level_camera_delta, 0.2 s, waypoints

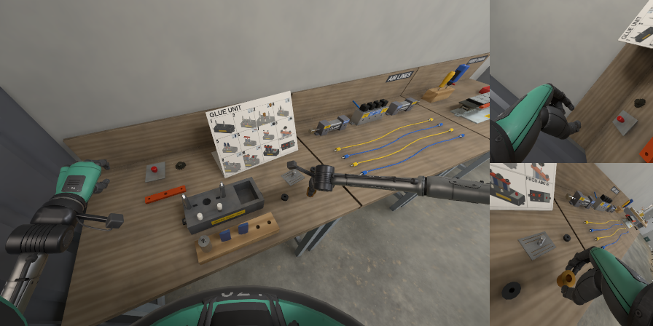R 268 590 399, 0 100 0, 57 0 82, 28, tips 15 23 124, 24 67 125, 6 66 125, -10 41 58, -22 41 52. L -399 399 322, -29 71 64, -4 66 -75, 13, tips 15 -27 125, 15 -67 125, 6 -43 74, -10 -40 66, -21 -39 60. Base. Head -2 47. Camera 657, 0 74 68, 100 0 0

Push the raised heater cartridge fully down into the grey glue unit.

R482463480500485500485t502511498i499495498m500496499r500500499l500500500 L500500500500500500501t500500500i500500500m500500500l500501500 B500500500
